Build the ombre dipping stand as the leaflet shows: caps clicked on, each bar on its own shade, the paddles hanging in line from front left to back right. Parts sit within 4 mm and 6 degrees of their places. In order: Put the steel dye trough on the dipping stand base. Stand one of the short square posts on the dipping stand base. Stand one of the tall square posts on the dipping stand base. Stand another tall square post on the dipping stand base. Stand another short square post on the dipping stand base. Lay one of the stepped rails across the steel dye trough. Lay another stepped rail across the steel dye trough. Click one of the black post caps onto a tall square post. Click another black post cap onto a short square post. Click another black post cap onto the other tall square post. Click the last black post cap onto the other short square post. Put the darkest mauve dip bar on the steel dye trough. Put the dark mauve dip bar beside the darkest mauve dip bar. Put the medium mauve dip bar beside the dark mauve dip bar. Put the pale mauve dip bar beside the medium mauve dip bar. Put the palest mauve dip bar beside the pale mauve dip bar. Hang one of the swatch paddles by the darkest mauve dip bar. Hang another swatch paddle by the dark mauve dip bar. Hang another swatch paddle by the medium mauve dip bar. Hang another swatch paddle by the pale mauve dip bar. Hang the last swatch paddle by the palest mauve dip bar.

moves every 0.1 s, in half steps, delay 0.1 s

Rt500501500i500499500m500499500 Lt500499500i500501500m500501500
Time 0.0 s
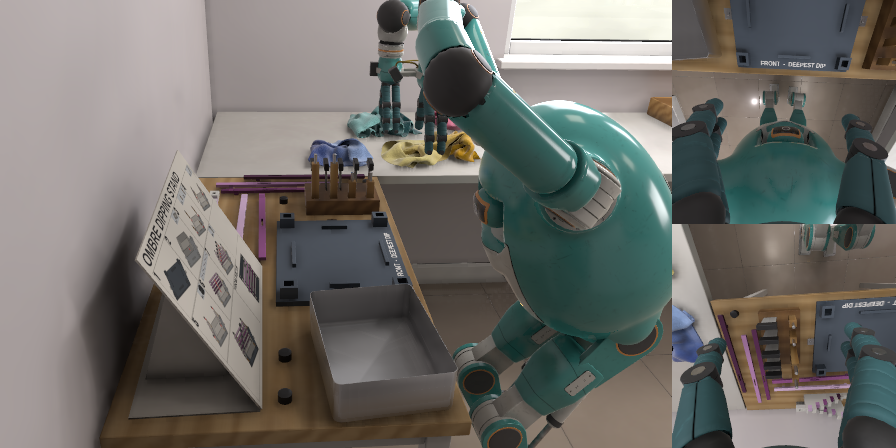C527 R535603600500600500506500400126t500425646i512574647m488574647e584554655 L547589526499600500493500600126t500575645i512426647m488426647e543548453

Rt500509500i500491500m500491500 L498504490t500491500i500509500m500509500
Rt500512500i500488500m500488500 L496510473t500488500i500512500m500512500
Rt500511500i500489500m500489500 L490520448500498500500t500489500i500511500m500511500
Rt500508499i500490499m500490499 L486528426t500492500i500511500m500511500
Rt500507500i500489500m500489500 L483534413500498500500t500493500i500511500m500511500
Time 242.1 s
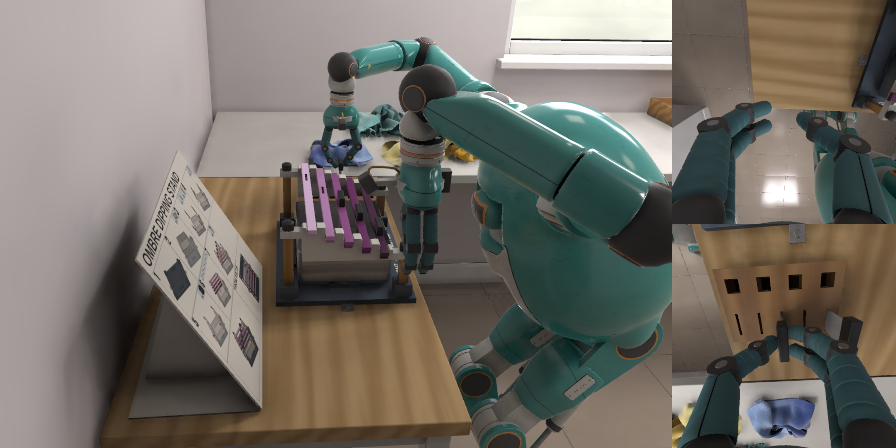C527 R506633607499600499400498494008t500486645i512511647m488512646e562577658 L530605432500600500492500600027t500523646i512478647m488479646e589574395

Ri500488495
hold
Rt500515493
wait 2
R500482500
R501458498
R498432495
R496412489
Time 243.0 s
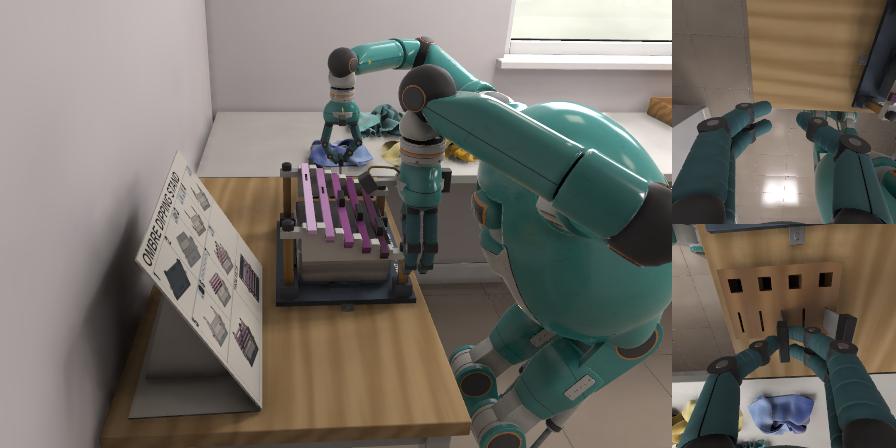C527 R507629607498600499400498494006t500487645i512511647m488511646e562577658 L530605433500600500492500600027t500523646i512478647m488479646e589574395

R494408468502500501500e470474476
R491414446504500500500e451466460
R486426426507500499500
R484438411509500500500
R483448404509500500500
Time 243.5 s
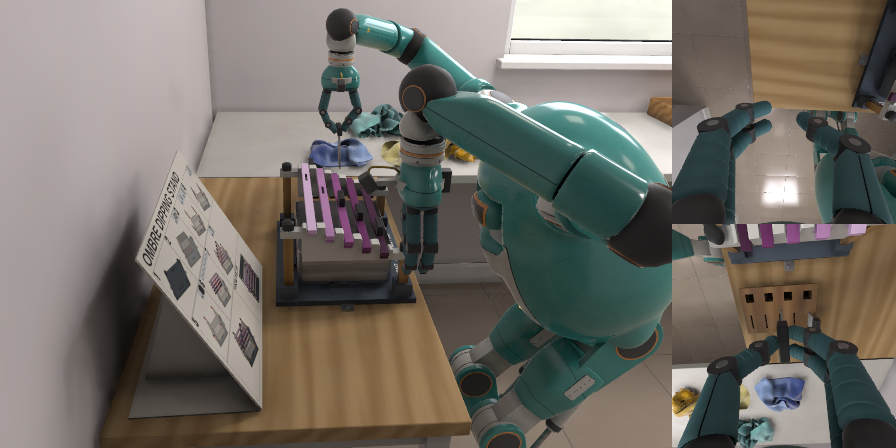C527 R505606596499600502400499494006t500487645i512511647m488511646e551569650 L530605433500600500492500600027t500523646i512478647m488479646e589574395

R484452402507500499500e441454417
R484458402509500500500e454446409
R483464400508500502500e456454401
R482472397508500502500e457468398
R481478396508500502500e462474393
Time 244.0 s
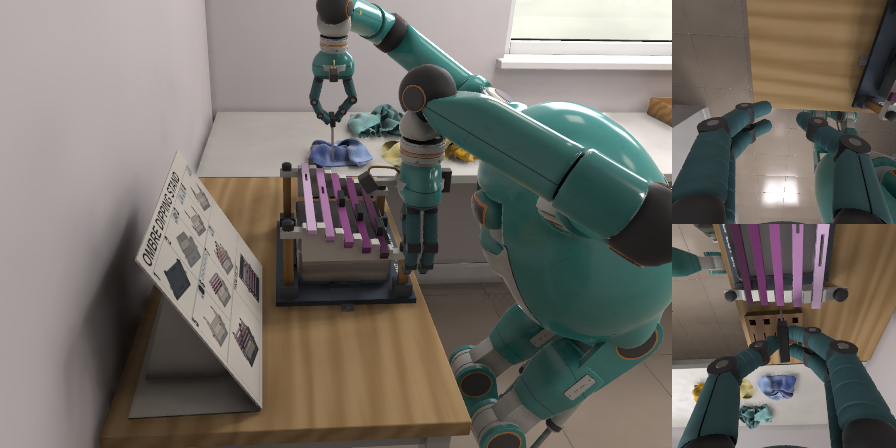C527 R501593569499599510400500494006t500487645i512511647m488511646e535558625 L530605432500600500492500600027t500523646i512478647m488479646e589574395

R483494400509500500500e474474395
R486510412507500499500e488476409
R489524445504500502500
R496528478
R499520497
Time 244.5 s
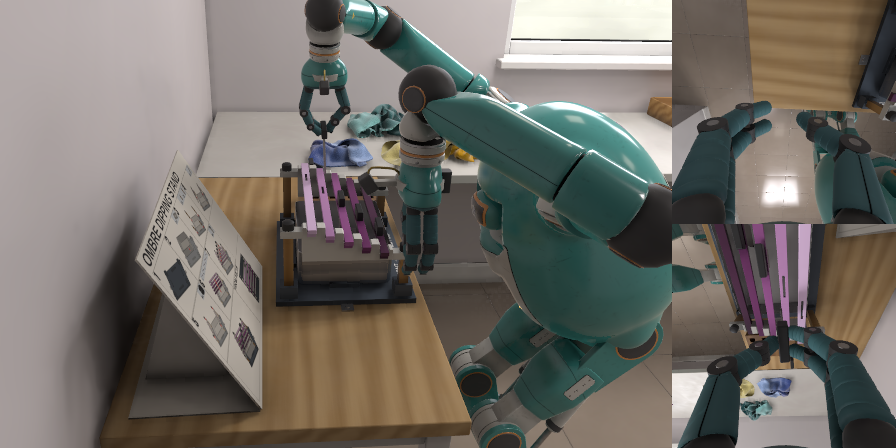C527 R496593545499598517400500494006t500487645i512511647m488511646e528552600 L530606432500600500492500600027t500523646i512478647m488479646e589574395

R500508500
hold
hold
R501500489
R502502479501500503500
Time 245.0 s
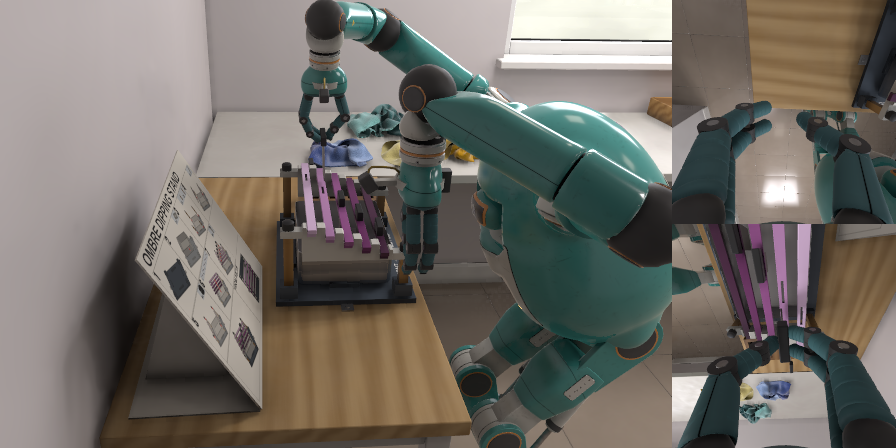C527 R496595544498599517400499494006t500487645i512511647m488511646e528553601 L530605432500600500492500600027t500523646i512478647m488479646e589574395

R504502466500500504500
R504504462499498506500
R505506469499498506500
R504506479
R501504489
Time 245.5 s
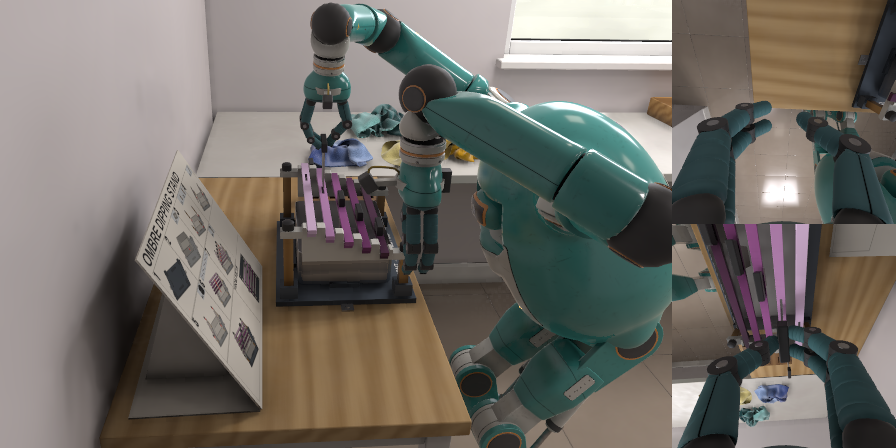C527 R497596536494598517400495493006t500487645i512511647m488511646e527553595 L530605432500600500492500600027t500523646i512478647m488479646e589574395

R499502497
hold
hold
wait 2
R500506500
R501510498
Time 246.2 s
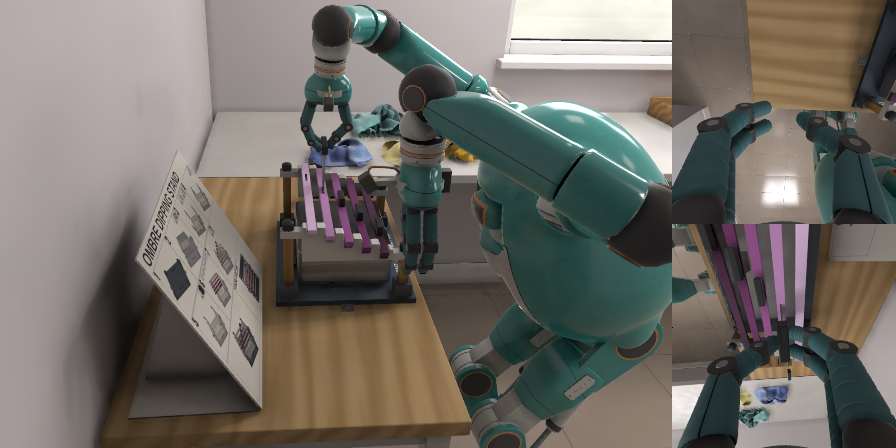C527 R497597535494598517400495493006t500487645i512511647m488511646e527553594 L530605432500600500492500600027t500523646i512478647m488479646e589574395

R500506496
R500502491
R500502491
R501502494
R499504502496500500500
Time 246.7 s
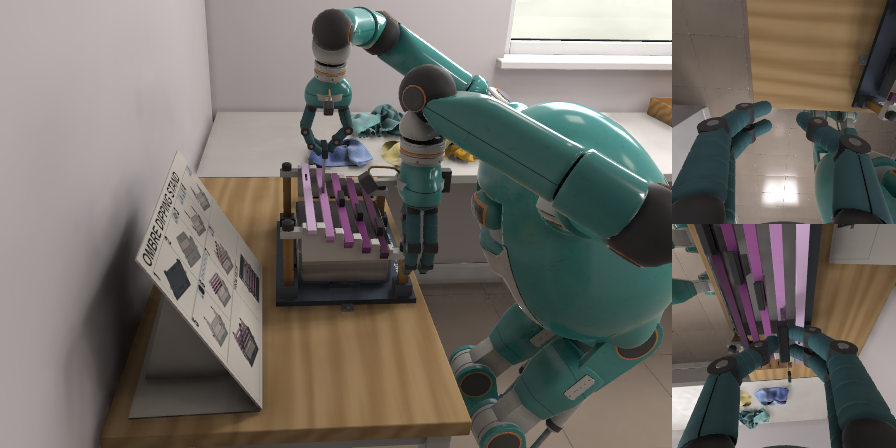C527 R497598533494598517400495493006t500487645i512511647m488511646e526553592 L530605432500600500492500600027t500523646i512478647m488479646e589574395

R500506509491500500500
R501506512491500500500
R500506509491500500500
R498506508492500498500e503500524
R498506508494500499500
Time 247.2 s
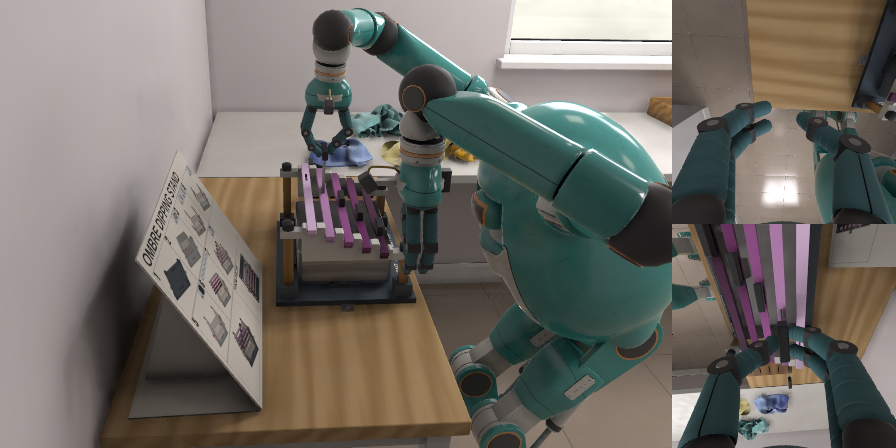C527 R497600535494599510400494494006t500487645i512511647m488511646e526555598 L530605433500600500492500600027t500523646i512478647m488479646e589574395

R500502504496500500500
hold
R500500500
hold
hold
R501512507496500500500
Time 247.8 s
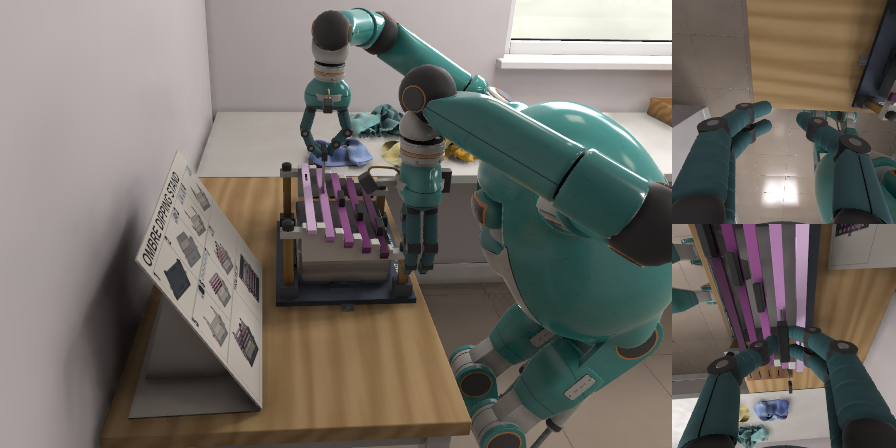C527 R497601536494600507400495494006t500487645i512511647m488511646e527555601 L530605432500600500492500600027t500523646i512478647m488479646e589573395

R499528515489500499500
R498546517487500498500
R498558513489500499500
R498564508494500499500
R500558504
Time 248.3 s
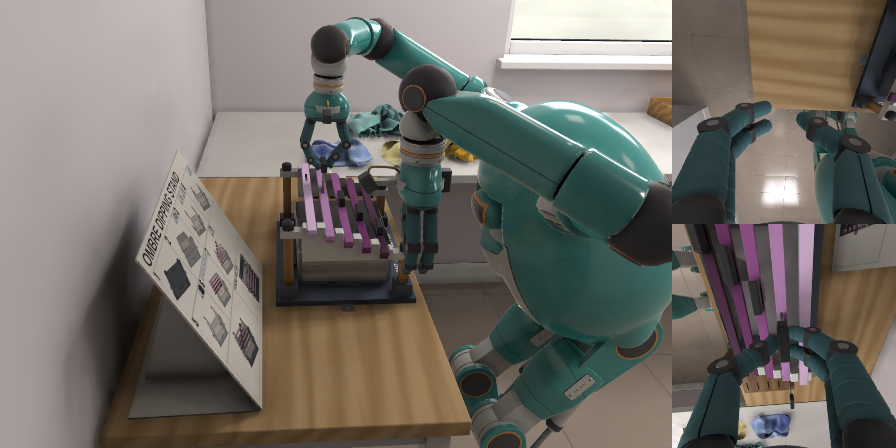C527 R497610539495600499400495494006t500487645i512511647m488511646e526560609 L530605433500600500492500600027t500523646i512478647m488479646e589573395

R500544500
R501528498e499504502
hold
R502502501
hold
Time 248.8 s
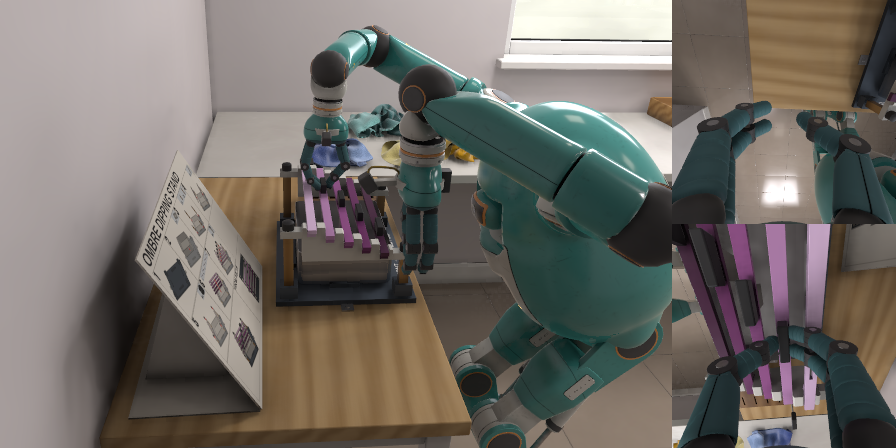C527 R497620539495600498400495494006t500487645i512511647m488511646e524564610 L530605432500600500492500600027t500523646i512478647m488479646e589574395

hold
Rt500508497i500494497m500495498
Rt500501500i500499500m500499500
Rt500498500i500501500m500501500
Rt500497500i500502500m500502500
Rt500497500i500503500m500503500
hold
Rt500499500i500503500
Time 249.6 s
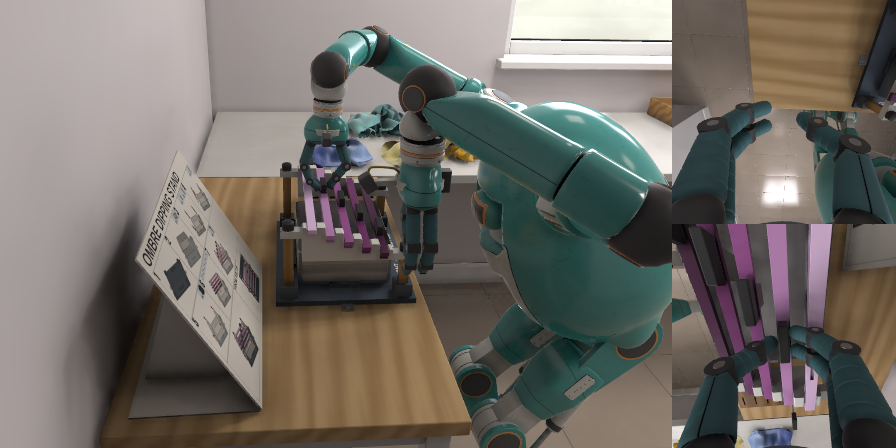C527 R497620539495600498400495494013t500484645i512514647m488515646e524564610 L530605432500600500492500600027t500523646i512478647m488479646e589574395

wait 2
Ri500502500
hold
Ri500502500
hold
R497490501
R499474502i500502501
R498456517m500501500
R496446543t500499500i500500501
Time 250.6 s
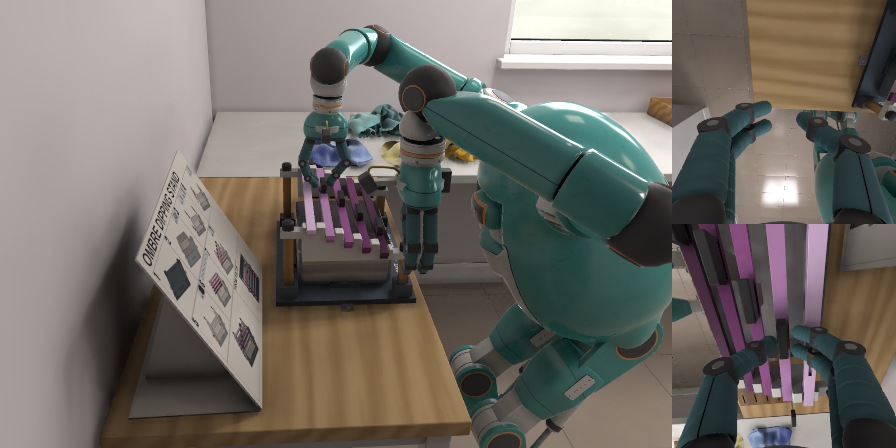C527 R497618539495600498400495494015t500484645i512517646m488515647e525563610 L530605432500600500492500600027t500523646i512478647m488479646e589574395

R493460572i500499500
R489488593499500497500
R488510604e535514578
R488518608e540516576
R487520605501500498500e539520569
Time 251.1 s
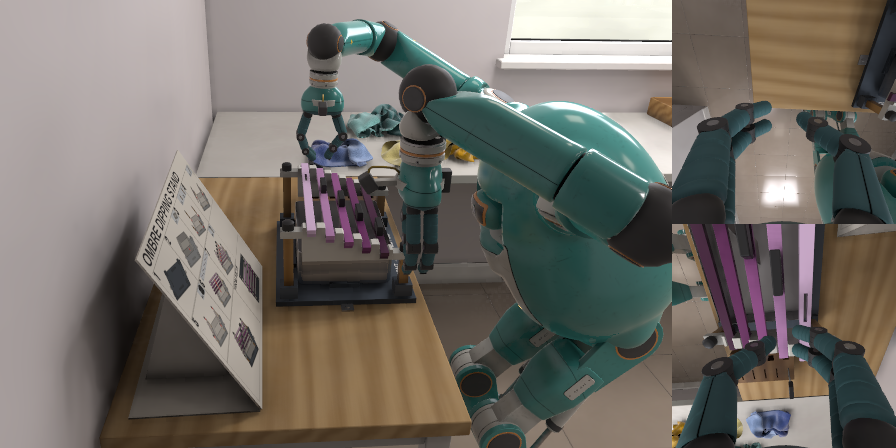C527 R494611559496600497400496494017t500483645i512517647m488516647e532563626 L530605433500600500492500600027t500523646i512478647m488479646e589574395

R487522605e539524565
R487522605501500498500e542522559
R490524605e542524555
R490528600501500498500e539522547
R489534593e537518539
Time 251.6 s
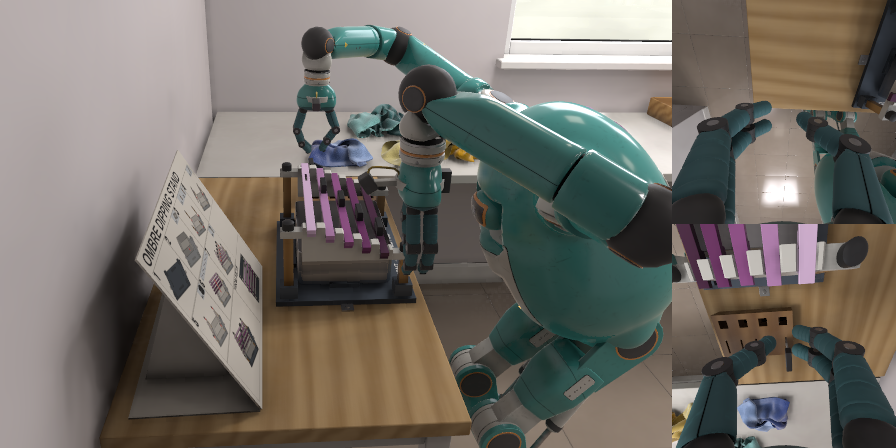C527 R491617589497600498400497494017t500483645i512517647m488516647e543569644 L530605432500600500492500600027t500523646i512478647m488479646e589574395

R490536573
R494532546
R497522523
hold
hold
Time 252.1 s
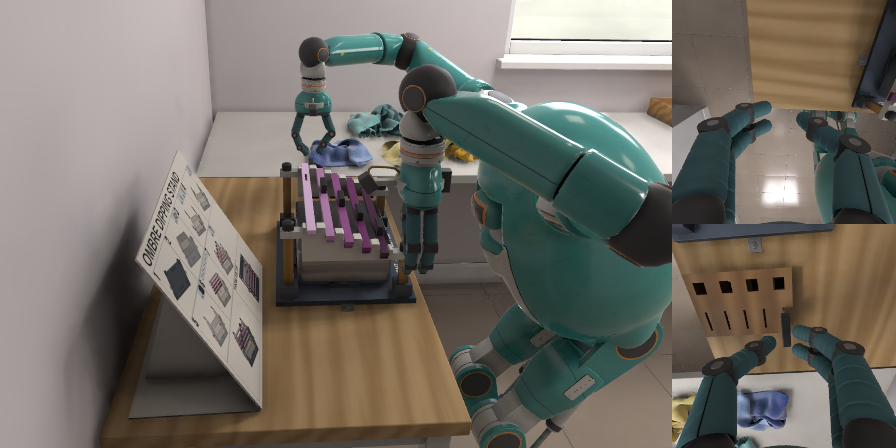C527 R489625606498600498400497494017t500483645i512517647m488516647e550573651 L530605433500600500492500600027t500523646i512478647m488479646e589574395

hold
hold
R498516499501498498500
R495530497503496499500
R496536498
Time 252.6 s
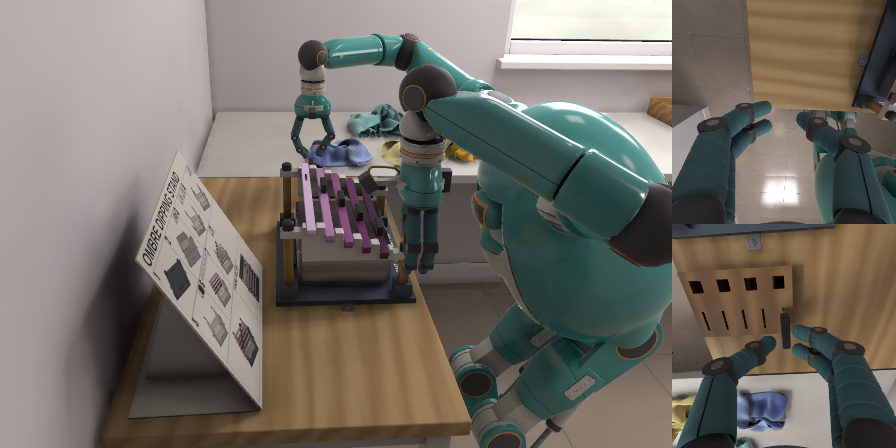C527 R488628606498600499400498493017t500483645i512517647m488516647e550574651 L530605432500600500492500600027t500523646i512478647m488479646e589574395

R499532497
R500518500
R500506500
hold
Rt500503500i500495499m500496500
Rt500504500i500494499m500495500
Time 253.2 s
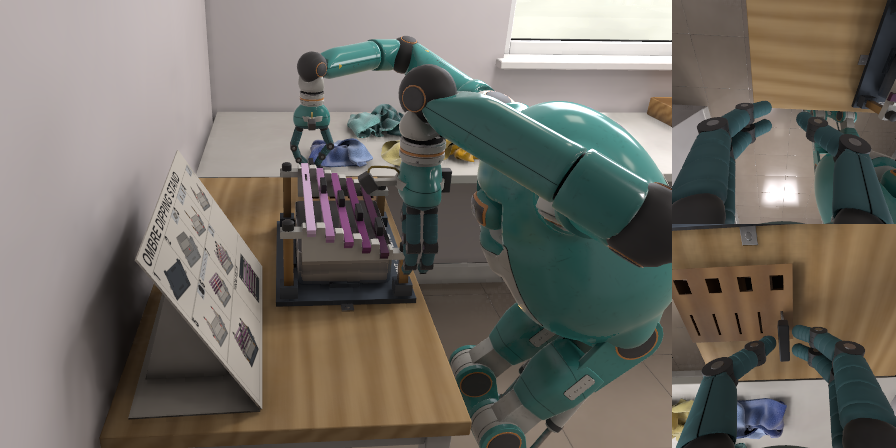C527 R488633606498600499400498492017t500483645i512517647m488516647e549576651 L530605432500600500492500600027t500523646i512478647m488479646e589574395

Rt500504500i500494500m500495500
Rt500504500i500495500m500495500
Rt500500501i500499500m500499500
Rt500506498i500496498m500496498
Rt500512494i500492496m500491496
Rt500516492i500489495m500488495
Ri500489495
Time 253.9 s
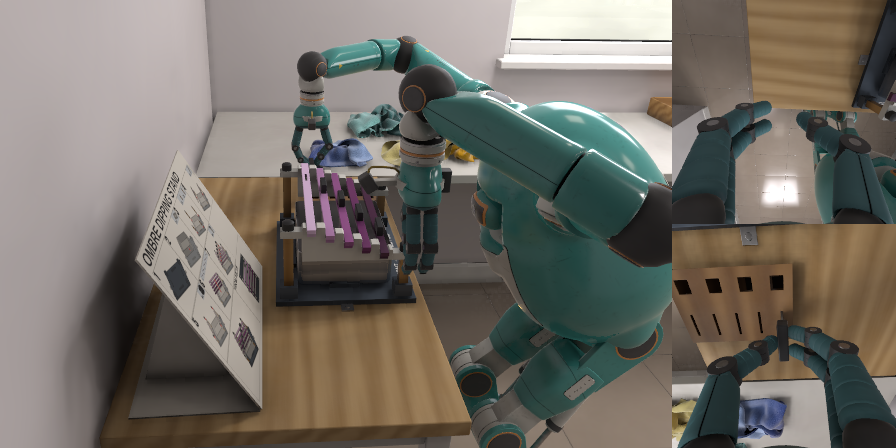C527 R488633606498600499400498492008t500486645i512511646m488511646e549576651 L530605432500600500492500600027t500523646i512478647m488479646e589574395

Rt500515493i500488495m500488495
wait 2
R500484500
R500464500
R499440497
R498422495501500498500
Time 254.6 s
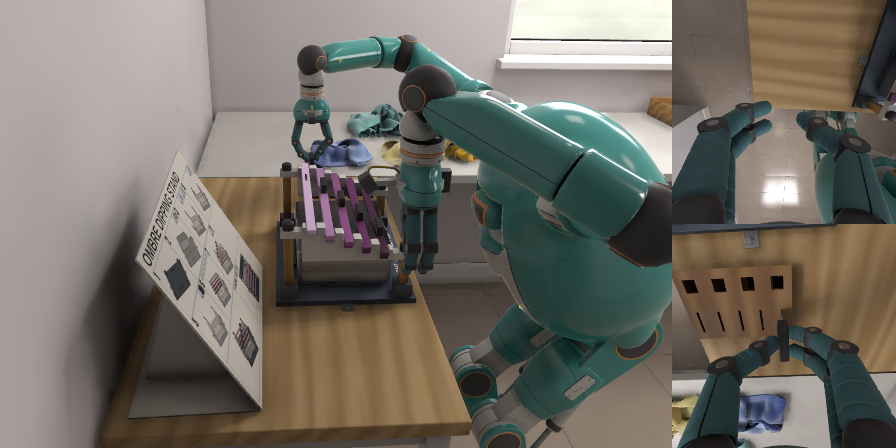C527 R488628606498600499400498493006t500487645i512511646m488511646e549575650 L530605432500600500492500600027t500523646i512478647m488479646e589574395

R498412481503500499500e488470478
R500412464504500500500e480464468
R498418445506500501500e470466458
R498428434507500499500e462466447
R498436425507500499500e460462437
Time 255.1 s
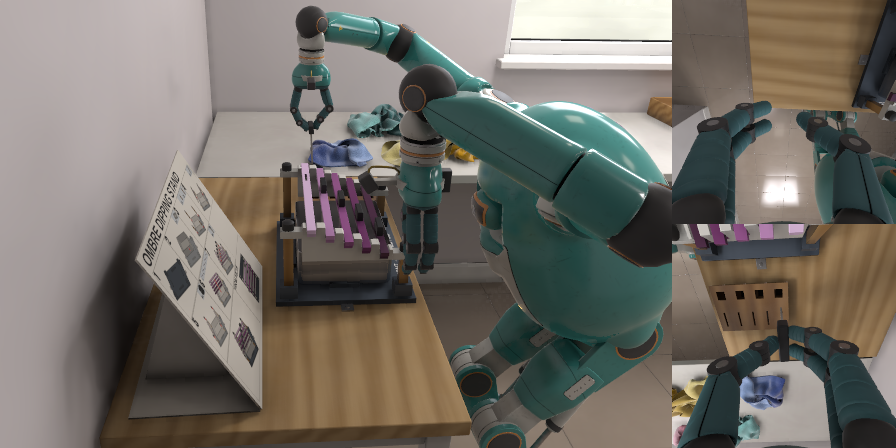C527 R488604596498600502400498492006t500487645i512511646m488511646e545567643 L530605433500600500492500600027t500523646i512478647m488479646e589574395

R499442419509500500500
R499448414511500501500
R498454411511500501500
R497462409509500500500
R496472406509500500500e474472409
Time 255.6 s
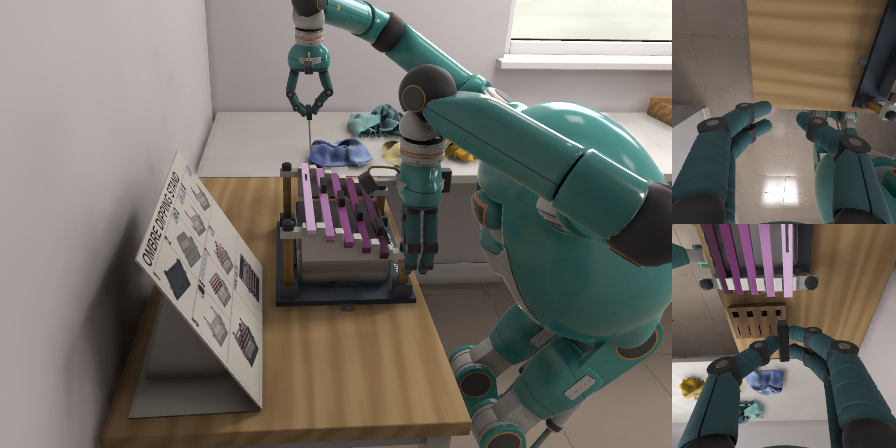C527 R488590573498599511400499492006t500487645i512511646m488511646e534558624 L530605432500600500492500600027t500523646i512478647m488479646e589574395

R496492411509500500500e479478413
R498510423508500502500e487482428
R499524453e496488460
R500528482502500501500e499498488
R501518498
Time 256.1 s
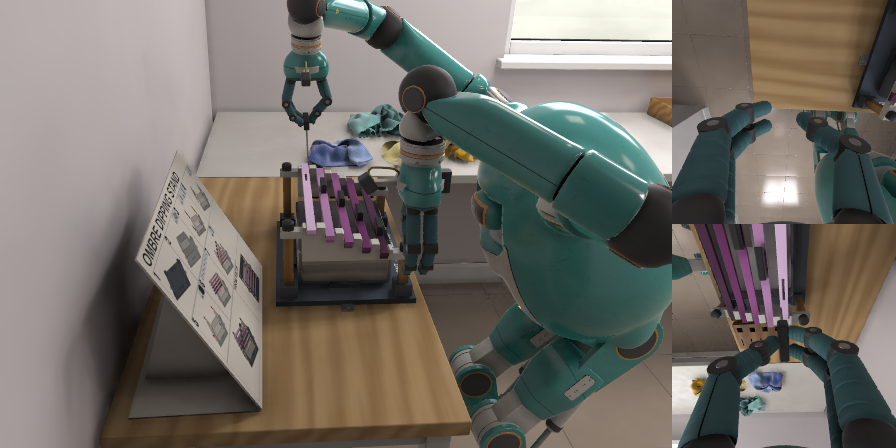C527 R487591554498598518400499493006t500487645i512511646m488511646e529552604 L530606432500600500492500600027t500523646i512478647m488479646e589574395

hold
hold
hold
R501500489499500502500
R500502478498500504500
R501502467497500505500
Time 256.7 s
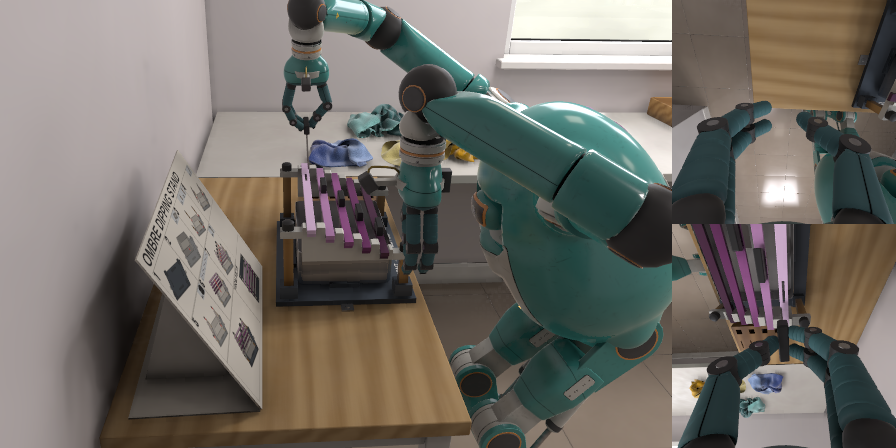C527 R487592553498598518400499493006t500487645i512511646m488511646e529552603 L530605433500600500492500600027t500523646i512478647m488479646e589574395

R503502463496500507500
R505502469
R504506479498500504500
R501504489
R499502497
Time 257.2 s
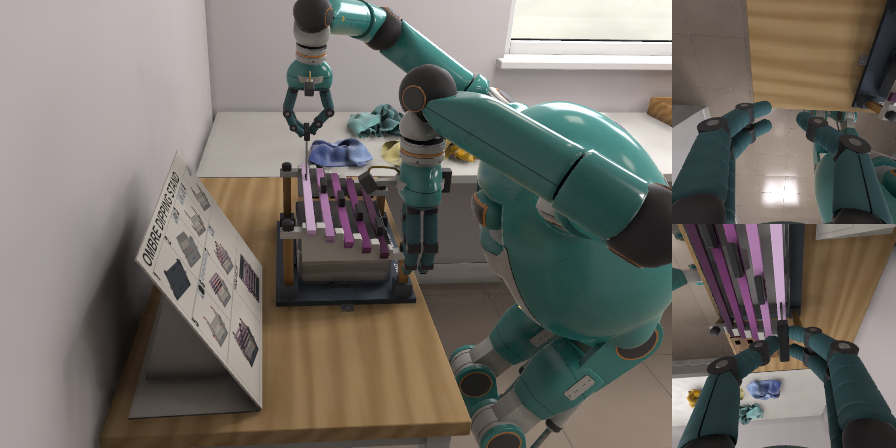C527 R488593545493598516400494493006t500487645i512511646m488511646e528552599 L530605432500600500492500600027t500523646i512478647m488479646e589574395

hold
hold
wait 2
R500504500
R501508498
R500508496
